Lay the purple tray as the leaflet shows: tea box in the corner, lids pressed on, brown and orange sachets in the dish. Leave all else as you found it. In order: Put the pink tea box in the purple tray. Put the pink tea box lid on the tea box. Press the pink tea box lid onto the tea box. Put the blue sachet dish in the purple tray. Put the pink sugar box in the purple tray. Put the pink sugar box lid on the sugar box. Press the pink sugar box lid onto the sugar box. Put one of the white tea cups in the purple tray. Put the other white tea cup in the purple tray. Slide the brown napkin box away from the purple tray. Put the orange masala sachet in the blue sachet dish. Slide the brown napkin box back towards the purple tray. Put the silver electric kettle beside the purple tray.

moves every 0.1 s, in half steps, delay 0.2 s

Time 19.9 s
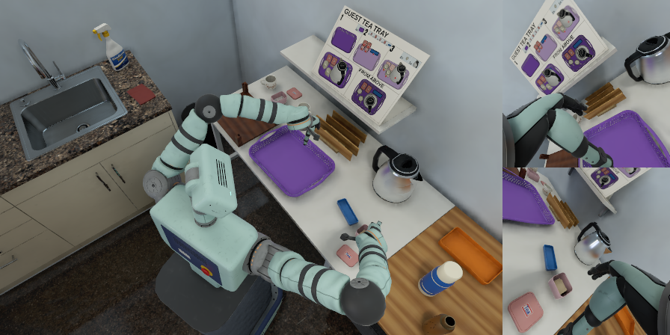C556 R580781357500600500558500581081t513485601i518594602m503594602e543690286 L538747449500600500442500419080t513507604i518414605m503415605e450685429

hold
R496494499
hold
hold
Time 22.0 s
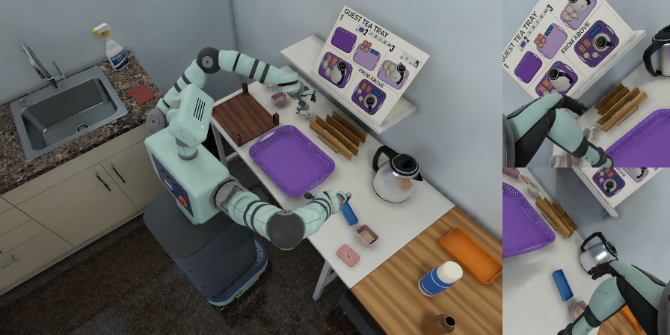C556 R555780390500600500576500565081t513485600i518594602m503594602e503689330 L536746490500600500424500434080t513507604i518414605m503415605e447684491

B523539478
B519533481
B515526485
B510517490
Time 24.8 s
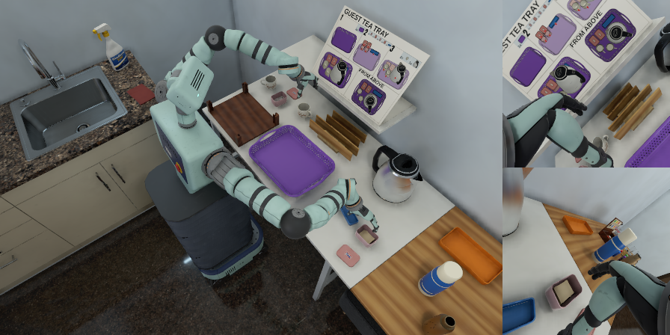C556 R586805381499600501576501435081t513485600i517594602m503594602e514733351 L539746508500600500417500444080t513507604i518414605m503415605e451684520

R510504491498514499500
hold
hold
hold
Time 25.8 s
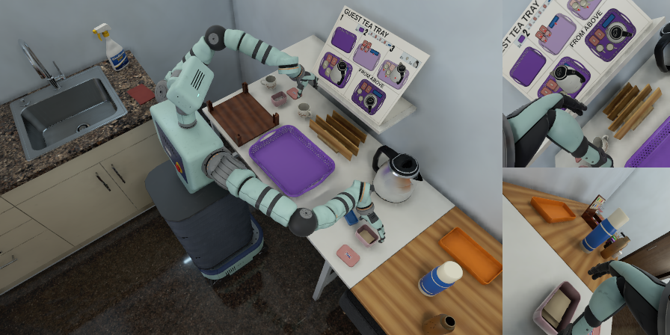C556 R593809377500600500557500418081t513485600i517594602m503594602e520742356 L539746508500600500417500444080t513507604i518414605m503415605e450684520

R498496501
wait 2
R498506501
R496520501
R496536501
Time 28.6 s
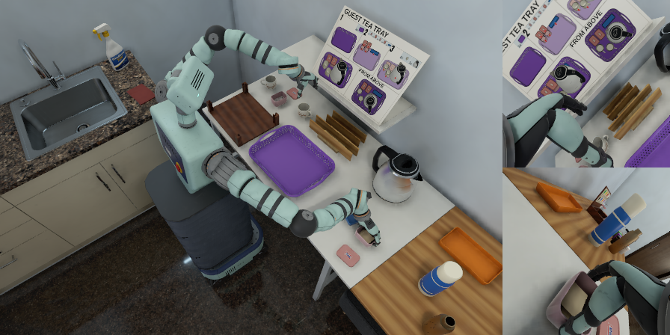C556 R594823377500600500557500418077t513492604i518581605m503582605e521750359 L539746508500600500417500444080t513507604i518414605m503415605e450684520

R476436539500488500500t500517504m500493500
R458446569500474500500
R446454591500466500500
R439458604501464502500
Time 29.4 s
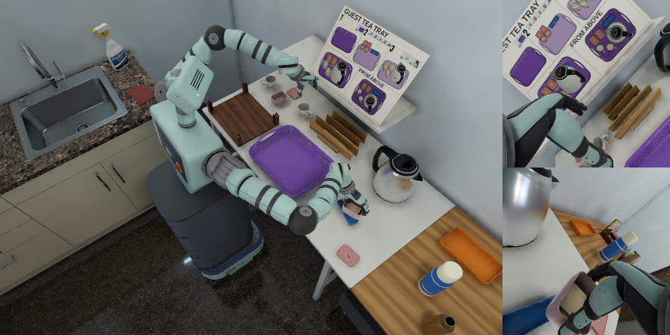C556 R579804403500600500579499439078t513491603i518580605m503581605e520739357 L539746508500600500417500444080t513507604i518414605m503415605e451684520

R435488611502462501500
R435492611502462501500t501518504
R435496611501462502500
R435496611500462500500
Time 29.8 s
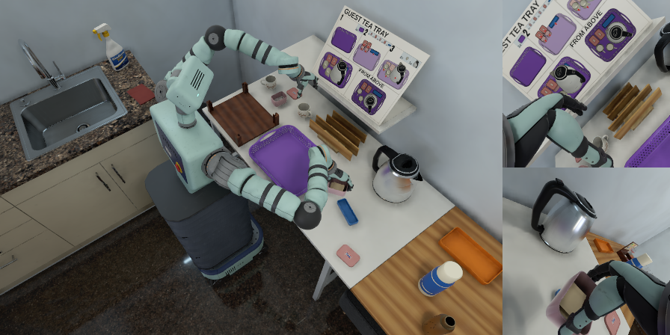C556 R566800427501600500593499464078t513491604i518580605m503581605e525744364 L539746508500600500417500444080t513507604i518414605m503415605e451684520

R435496611500464500500
R435496610501464502500
R435498610502462501500
R437500609502462499500
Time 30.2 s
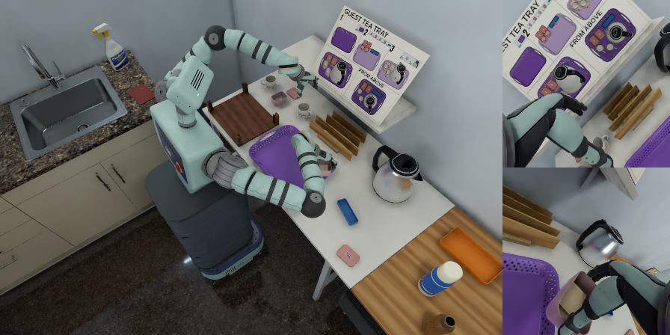C556 R552800451500600499600500492078t513490603i518580605m503581605e531752379 L539746508500600500417500444080t513507604i518414605m503415605e451684520

R436506607500464500500
R435510610502464499500
R437514609502464499500
R436518607501462502500
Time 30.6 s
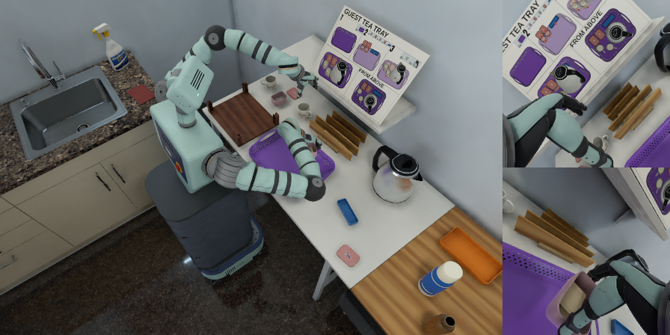C556 R539801476500600499598500520078t513491604i518580605m503581605e534760399 L539746508500600500417500444080t513507604i518414605m503415605e451684520

R439520602502464501500
R443520595502466499500
R456516576502474499500
R469512551502482501500
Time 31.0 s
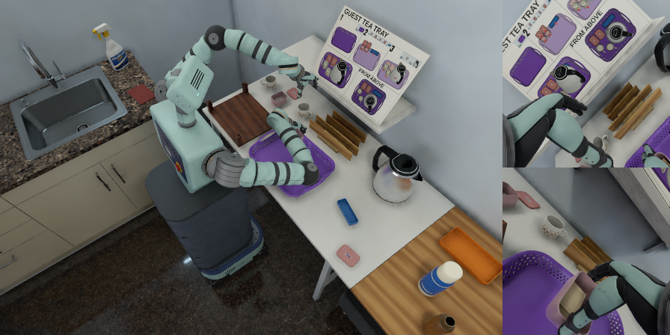C556 R525806499500600499588500547078t513491604i518581605m503581605e530766419 L539746508500600500417500444080t513507604i518414605m503415605e451684520

R483506528502490501500
hold
hold
hold
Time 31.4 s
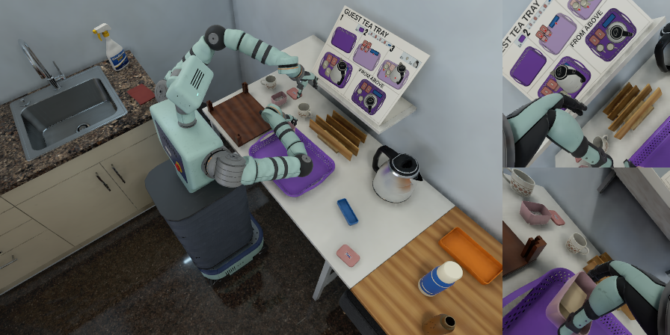C556 R518809512500600500581500559078t514491604i518581605m503581605e526768428 L539746508500600500417500444080t513507604i518414605m503415605e451684520

hold
hold
hold
hold
R498498499
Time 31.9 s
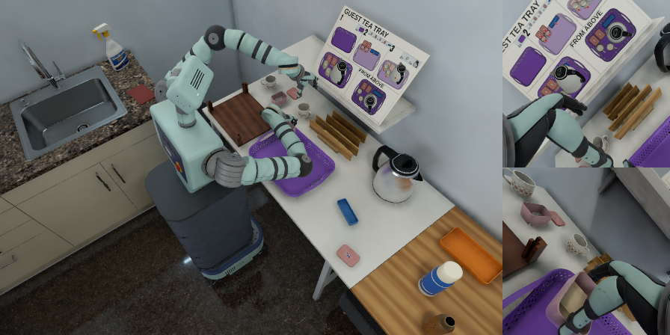C556 R518809512500600500580500559078t514491604i518581605m503581605e526769428 L539746508500600500417500444080t513507604i518414605m503415605e451684520

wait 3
R497506497
R494518495
R494534495
R495546497500498500500
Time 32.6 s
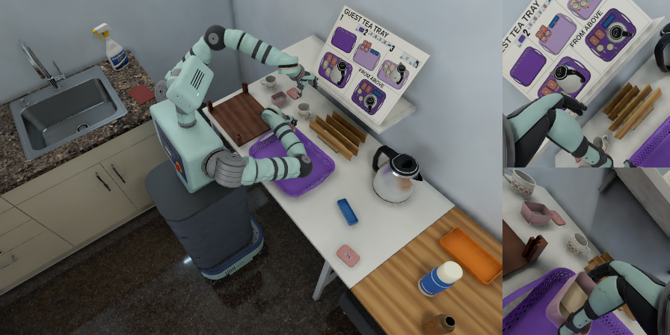C556 R518810512500600500581500559078t514491604i518581605m503581605e526769428 L539746508500600500417500444080t513507604i518414605m503415605e451684520

R496542499
R496530499t500519504i499488501e496510501
R498520499
R498514501
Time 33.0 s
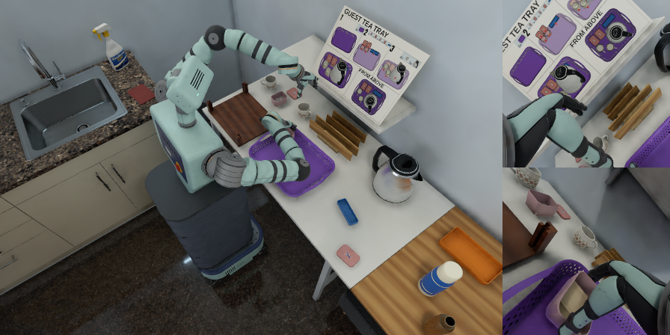C556 R518820511500600500580500560078t514491604i518581605m503581605e524774426 L539746508500600500417500444080t513507604i518414605m503415605e451684520

R498506501
hold
R498498499
hold
hold
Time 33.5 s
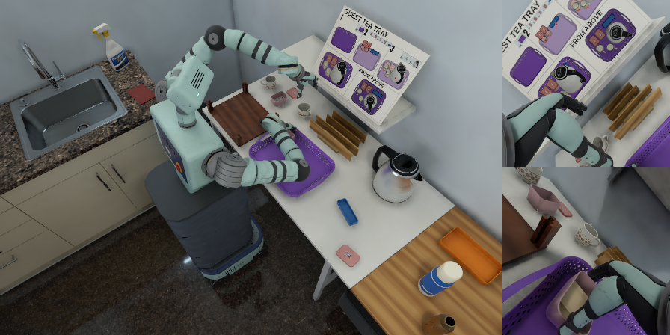C556 R518823511500600500580500560078t513491604i517581605m503581605e524775426 L539746508500600500417500444080t513507604i518414605m503415605e451684520

Rt499509502i500494500m500496500
Rt500501500i500500501m500499500
Rt500499500i500501500m500501500
Rt500498499i500502500m500502500
Rt500498499i500502500m500503500
Rt500497499i500503500m500503500
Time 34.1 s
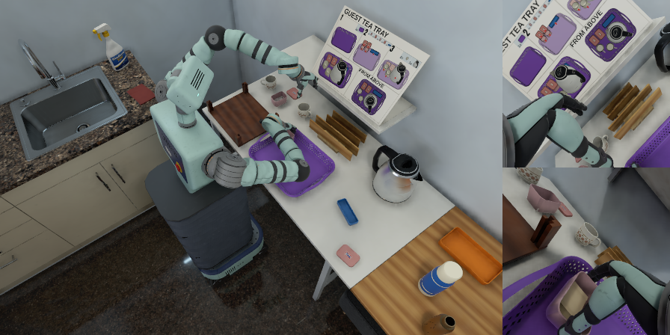C556 R518823511500600500580500560080t513490603i517582605m503582605e524775426 L539746508500600500417500444080t513507604i518414605m503415605e451684520

Rt500495497i500509497m500509498
Rt500497498
Rt499500500m500506499
Rt501501501
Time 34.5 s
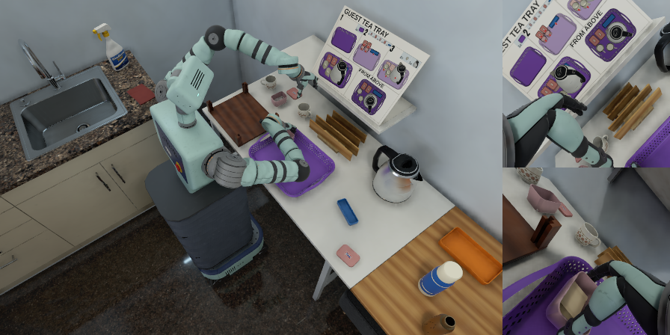C556 R518823511500600500580500560081t513486602i517587605m503586605e524775426 L539746508500600500417500444080t513507604i518414605m503415605e451684520

hold
Rt500501500
R498488499t499501500
R498474499
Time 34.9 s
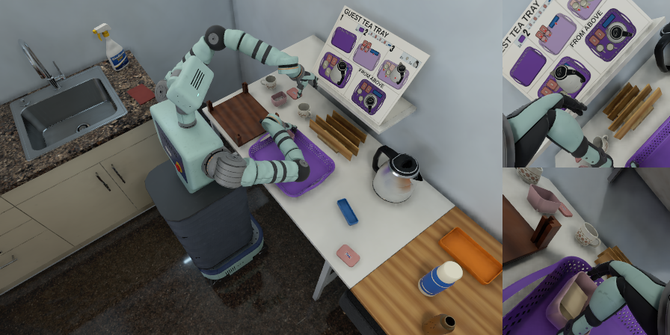C556 R518823511500600500580500560081t514486602i517592602m503593604e524775426 L539746508500600500417500444080t513507604i518414605m503415605e451684520

R500456494499502498500
R505442482500506500500
R515450454500512500500
R528474419500522500500e521486439
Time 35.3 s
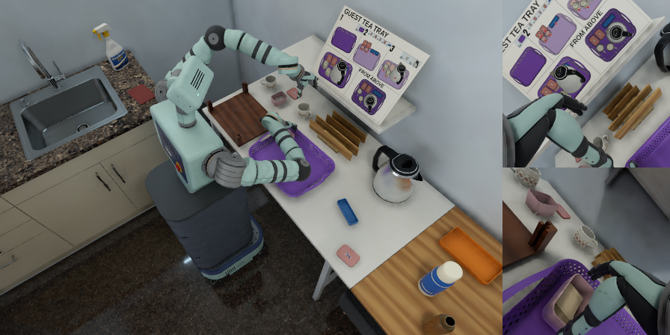C556 R518818511500600500580500560081t513487602i517592602m503593604e525773426 L539746508500600500417500444080t513507604i518414605m503415605e451684520

R535494395500530500500e519492419
R541502381498534499500e513494406
R542504377498536499500e507490400
R543504378498536501500
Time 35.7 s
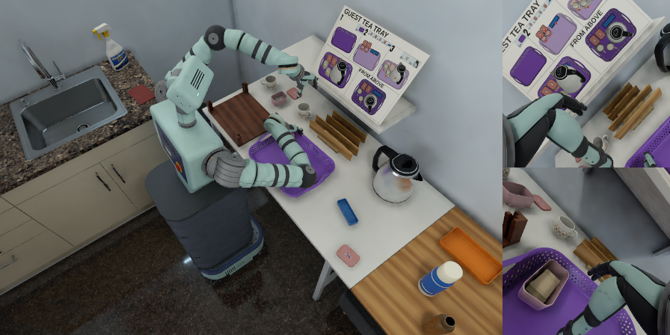C556 R523812495500600501588499547081t513487602i517592602m503593604e529770413 L539746508500600500417500444080t513507604i518414605m503415605e451684520

R543506378498536501500
R542506377498536499500
R542504377498536499500
R543504378498534501500
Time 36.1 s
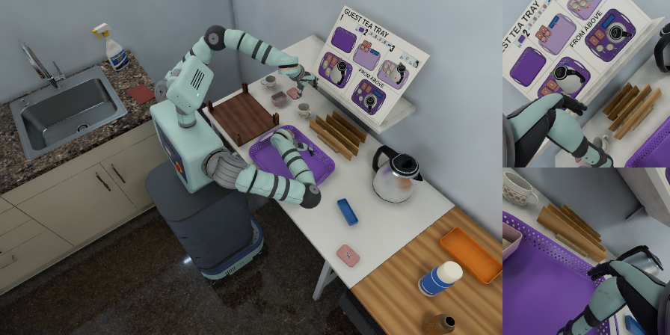C556 R533813468500600501598500522081t513487602i517592602m503593604e530767390 L539746508500600500417500444080t513507604i518414605m503415605e451684520

R543504378498534501500
R543504378499536498500e471438419
R543504378499536498500
R543502378498534499500
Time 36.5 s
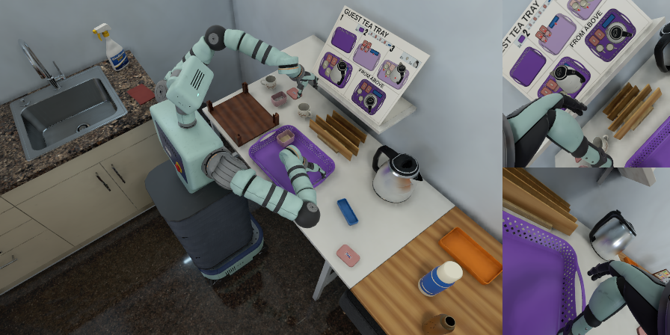C556 R543814441500600501600500496081t513487602i517592602m503593604e525757368 L539746508500600500417500444080t513507604i518414605m503415605e451684520

R541502379498534501500
R541502379498536501500
R543502380498536499500
R543502380498534499500
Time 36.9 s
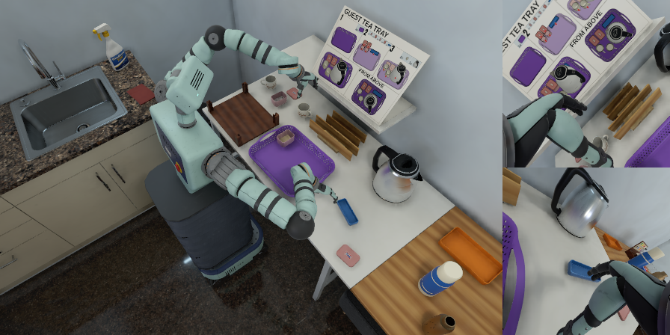C556 R553816414501600500595500469081t513487602i517592602m503593604e517742354 L539746508500600500417500444080t513507604i518414605m503415605e451684520

R543502378499534498500
R541502379499534498500
R540500383498532499500
R537500393498532501500
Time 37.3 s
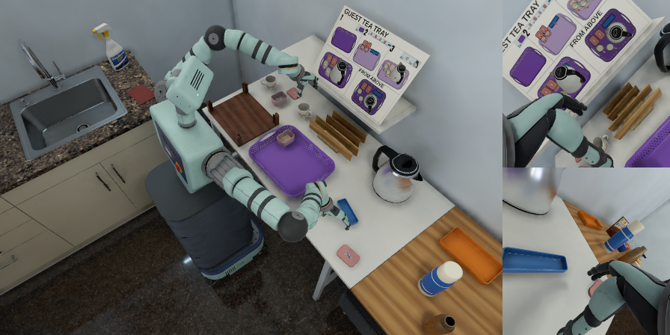C556 R563817387501600500584499445081t513487602i517592602m503593604e511730348 L539746508500600500417500444080t513507604i518414605m503415605e451684520

R528500414500526500500
R520498442499516498500
R509498468498508499500
R501498489498504499500
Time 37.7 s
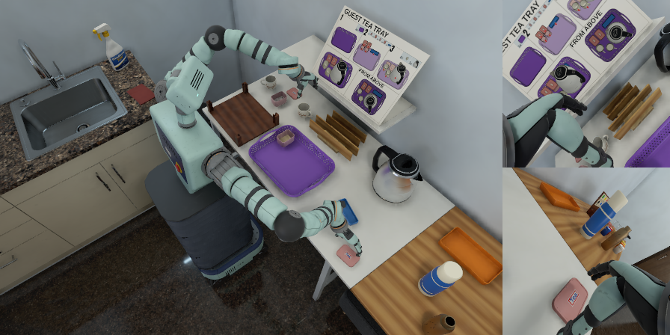C556 R571818364501600500569499427081t513487602i517592602m503593604e508726347 L539746508500600500417500444080t513507604i518414605m503415605e451684520

hold
hold
R496496501500500500500
hold
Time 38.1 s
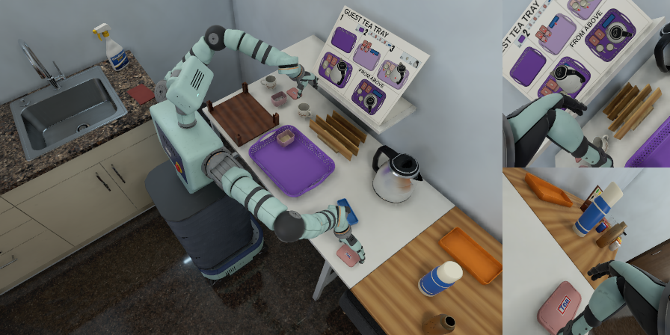C556 R573818359501600499566498425081t513487602i517592602m503593604e508726347 L539746508500600500417500444080t513507604i518414605m503415605e451684520

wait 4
R496494501
hold
hold
hold
R496516501t500498499i500502499m500502499
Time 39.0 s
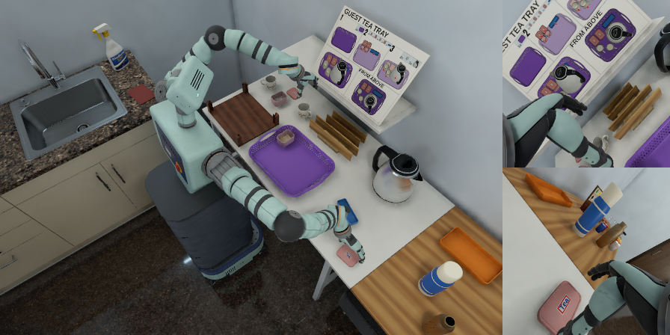C556 R572818359501600499566498425081t513487602i517592602m503593604e508726347 L539746508500600500417500444080t513507604i518414605m503415605e451684520

R497536503
R496546501
R496550501
R496540501
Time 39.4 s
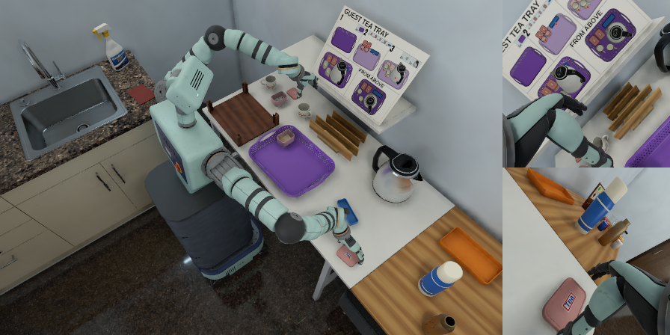C556 R572824360501600499566498425081t513485601i517594601m503594603e509730347 L539746508500600500417500444080t513507604i518414605m503415605e451684520

R496526501
R496512499
hold
hold
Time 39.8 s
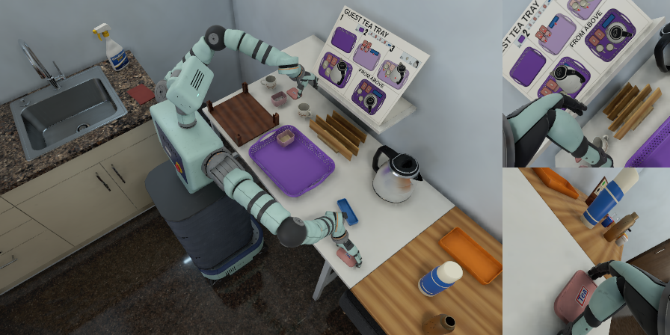C556 R572832360501600499566499425081t513485601i517594601m503595603e510738347 L539746508500600500417500444080t513507604i518414605m503415605e451684520

R498498501
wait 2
Rt499503502i500497502m500497502
Rt499508504i500492504m500491503
Rt500505502i500498501m500498501
Rt500507502i500496501m500495501
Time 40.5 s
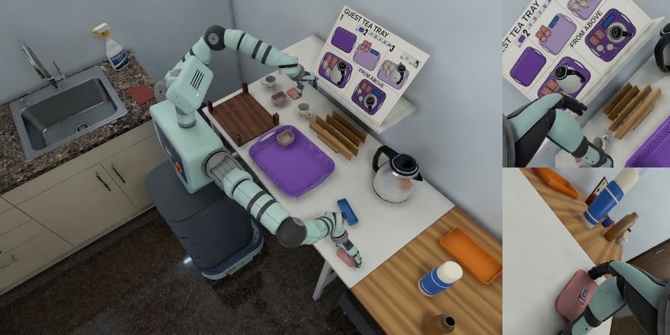C556 R572832360501600498566498425081t513485601i517594602m503595603e510738347 L539746508500600500417500444080t513507604i518414605m503415605e451684520

R498498501t500506502i500497501
R498484501t500506502
R498468501
R495452506i500499500m500498501
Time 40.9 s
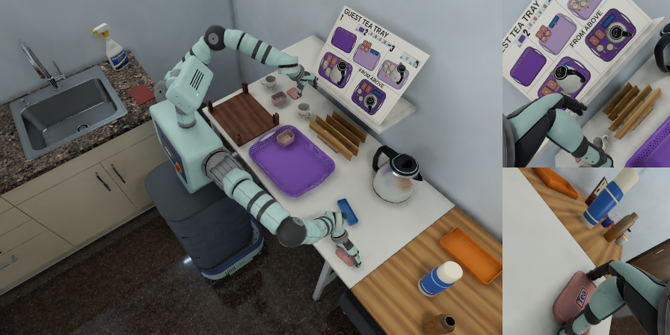C556 R572832360501600499566498425081t513489603i517587605m503592604e510738347 L539746508500600500417500444080t513507604i518414605m503415605e451684520

R492442515t500504501
R486448544500490500500t500504501i500497501m500498501
R478462573500476500500t500505502i500498501
R472472600501470502500t500508502i500497501m500496500
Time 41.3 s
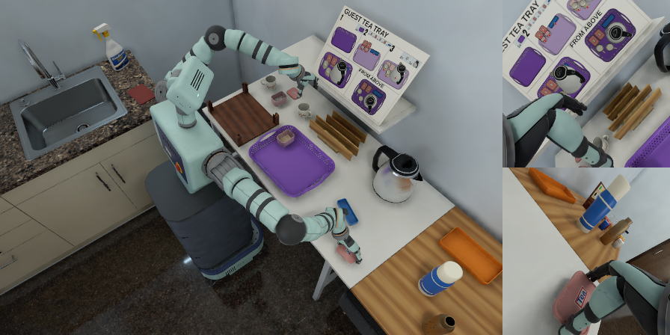C556 R572824361501600499566498425081t513491604i517586605m503589605e509731347 L539746508500600500417500444080t513507604i518414605m503415605e451684520

R468476616501466502500i500496501
R466476623502464499500e519522515
R465476626502464499500e525528520
R465478626500464500500
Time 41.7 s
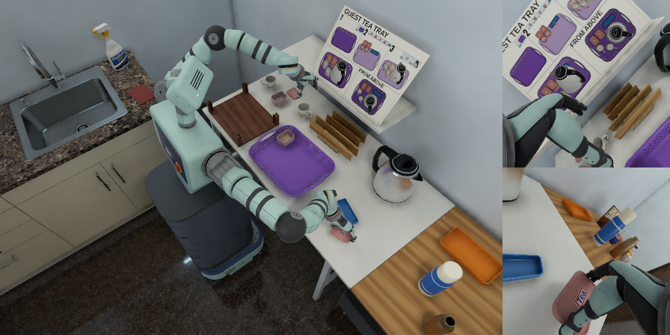C556 R566817382501600499580499441081t512492604i517586605m503586605e510730348 L539746508500600500417500444080t513507604i518414605m503415605e451684520

R467478625500464500500
R464478624502466501500
R464478622502466501500
R462480622500464500500
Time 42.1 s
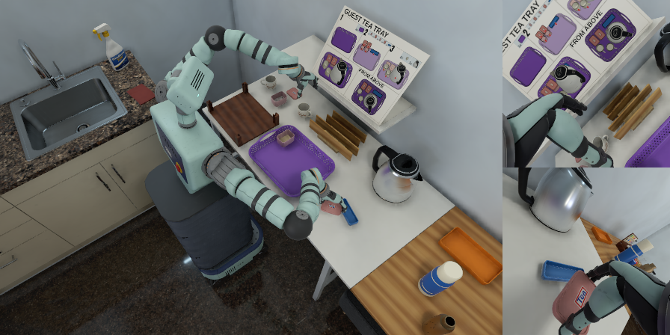C556 R559813410502600499594498465081t513492604i517586605m503587605e517738353 L539746508500600500417500444080t513507604i518414605m503415605e451684520

R458484623500464500500
R453486623502464499500
R451488621502464499500
R448492618500464500500t500506501i500495501
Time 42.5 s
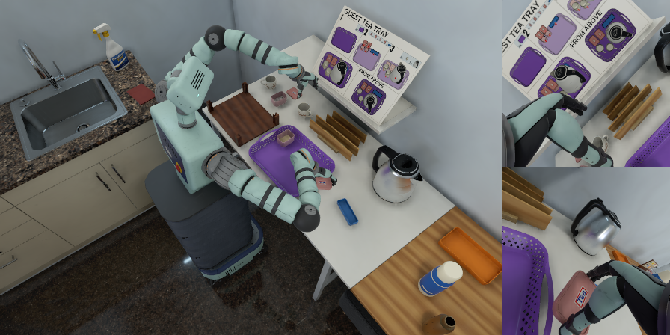C556 R551809437501600499600499491081t513492604i517586605m503587605e525751366 L539746508500600500417500444080t513507604i518414605m503415605e451684520

R444494617500464500500
R444496617502464499500e513532598
R444496617502466501500e509524598
R442496618502466501500
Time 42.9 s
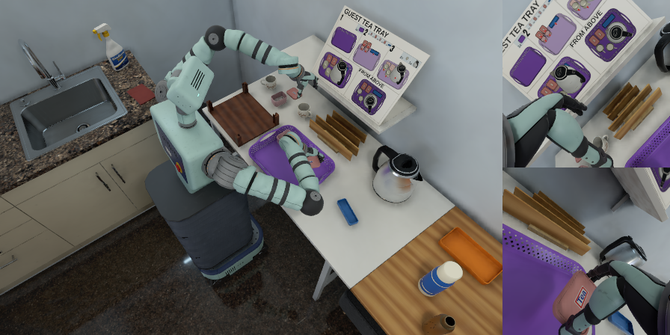C556 R540808463501600499598499519081t513491604i517586605m503586605e531762386 L539746508500600500417500444080t513507604i518414605m503415605e451684520

R443498615502464499500 L496498501
R447498608502466499500
R452496598502470501500
R463496572501478502500
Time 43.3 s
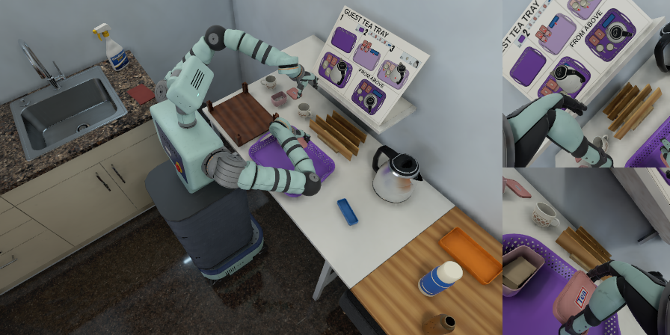C556 R528808490501600500590499544081t513491603i517586605m503586605e531767408 L539746508500600500417500444080t513507604i518414605m503415605e451684520

R477498542502486499500
R491498517502494499500
R497496503
hold
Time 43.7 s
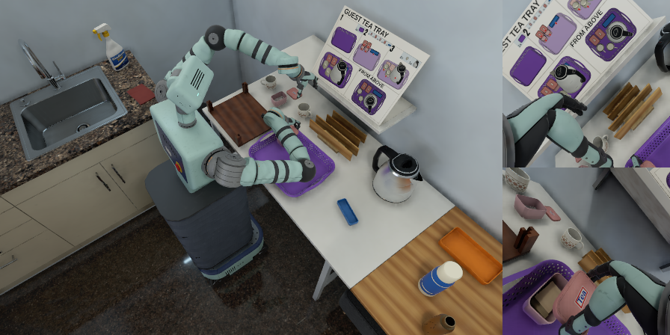C556 R521808506501600500581499559081t513491603i517586605m503586605e529768422 L539746509500600500417500444080t513507604i518414605m503415605e451684520

hold
R498498501
hold
hold
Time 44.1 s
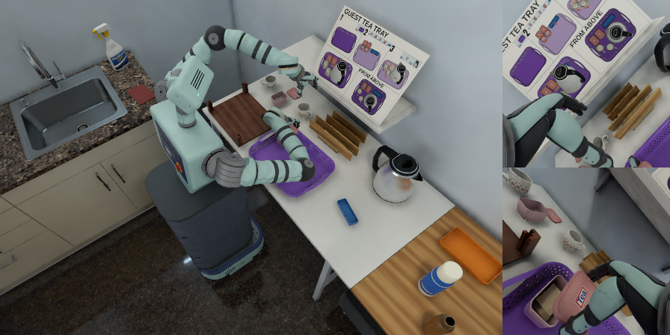C556 R521808507501600501580499559081t513491603i517586605m503586605e528768423 L539746508500600500417500444080t513507604i518414605m503415605e451684520

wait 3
R498498499
hold
R498496499
hold
hold
R488506510496500493500
R479518519491500484500
R475530522488502481500
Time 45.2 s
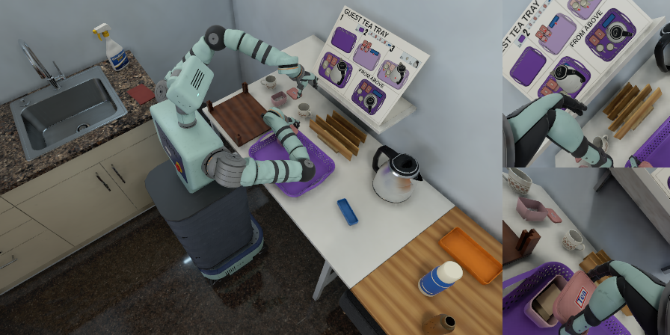C556 R521808506501600501580499559081t513491603i517586605m503586605e528769422 L539746508500600500417500444080t513507604i518414605m503415605e451684520

R475538522488502481500
R483532513
R493520504499500496500
R499514498e501500502
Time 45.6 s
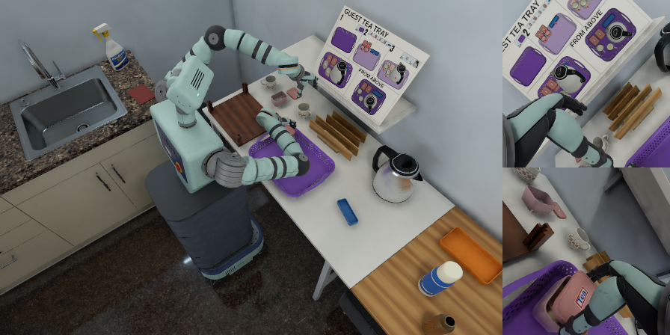C556 R517815511514599492580493559081t513491603i517586605m503586605e523772432 L539746508500600500417500444080t513507604i518414605m503415605e451684520

R501512498e502498499
R504506499
R506500498
R507500496502500506500
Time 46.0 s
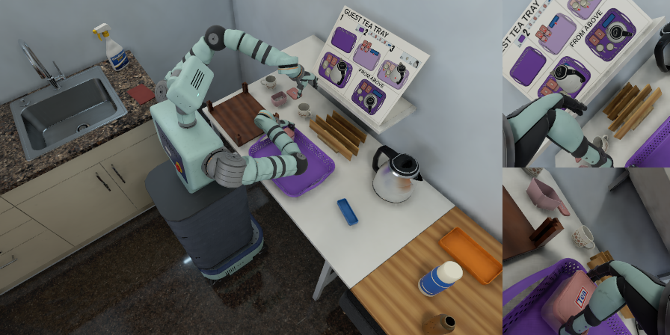C556 R516819511515598492580492559081t513491603i517586605m503586605e522773433 L539746508500600500417500444080t513507604i518414605m503415605e451684520

R505502496503500511500
R504504499505500515500
R502504499505500515500
hold
